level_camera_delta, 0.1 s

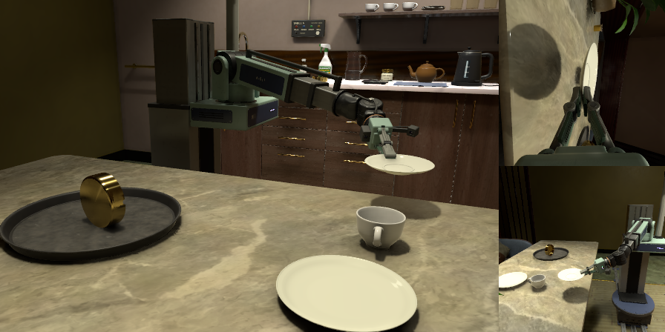R 341 237 968, -3 33 -94, -2 -94 -33, 3. Base. Camera 348, 0 26 96, 100 -1 0

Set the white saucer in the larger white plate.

R500499501499500500497 B521501500
